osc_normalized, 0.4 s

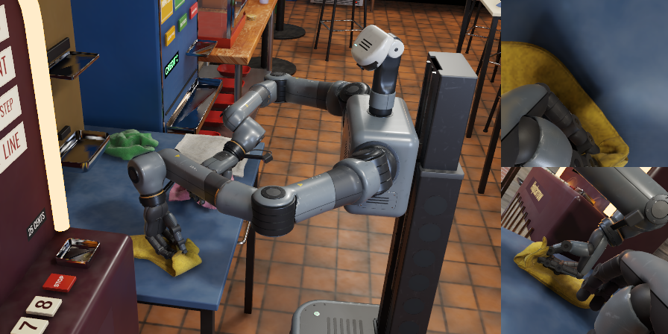R 490 114 835, 26 34 -91, 56 71 43, 48, tips 17 14 123, 26 79 125, 6 79 124, -16 80 121. L 532 298 794, -67 47 -57, -48 31 82, 0, tips 15 -36 123, 24 -49 124, 6 -49 125, -13 -47 121. Base. Camera 279 1497 1705, 6 -87 -48, -100 -9 3

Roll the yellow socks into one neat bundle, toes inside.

[0.000, 0.000, 0.000, 0.000, 0.000, 0.000, -0.01, 0.000, 0.000, 0.000, 0.000, 0.000, 0.000, 0.000, 0.000, 0.000, 0.000, 0.000, 0.000, 0.044, -0.029, -0.024, 0.000, 0.000, 0.000, 1.00, 0.000, 0.000, 0.000, 0.000, 0.000, 0.000, 0.000, 0.000, 0.000, 0.000, 0.000, 0.000, 0.000, 0.000, 0.000]
